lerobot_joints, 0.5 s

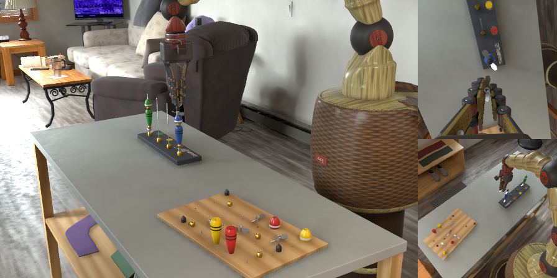R joints 20 19 26 85 1 50 74, 599 -207 225, 0 1 -100, -100 9 0, 10. Torso joints 287. Base. Camera 1149 1339 628, -37 -88 -31, -92 39 -3
{"j1.pos": 20.4, "j2.pos": 18.6, "j3.pos": 26.2, "j4.pos": 85.4, "j5.pos": 0.7, "j6.pos": 49.8, "j7.pos": 74.3, "grip.pos": 7, "t1.pos": 287.5, "forward.pos": 0.0, "left.pos": 0.0, "turn_left.pos": 0.0}

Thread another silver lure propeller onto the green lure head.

{"j1.pos": 30.1, "j2.pos": 26.2, "j3.pos": 22.6, "j4.pos": 75.8, "j5.pos": 0.0, "j6.pos": 55.3, "j7.pos": 58.1, "grip.pos": 0, "t1.pos": 287.5, "forward.pos": 0.0, "left.pos": 0.0, "turn_left.pos": 0.0}
